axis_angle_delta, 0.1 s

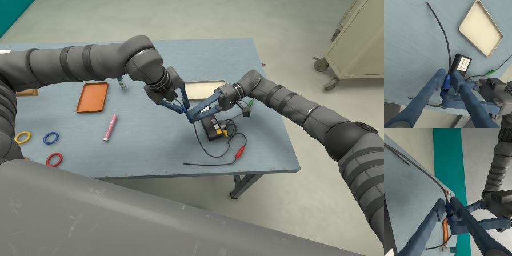R 427 108 118, -68 72 -14, -12 8 99, 12. L 456 150 124, 28 -26 -92, 64 -66 38, 13. Camera 86 17 612, 51 13 -85, 25 -97 0

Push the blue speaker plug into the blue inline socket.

right position: 0.2 0.3 0.0; rotation: 0.33 -0.31 -0.89 0.2; gripper: 0.0
left position: -0.2 -0.1 0.0; rotation: -0.45 0.70 -0.55 0.2; gripper: 0.0
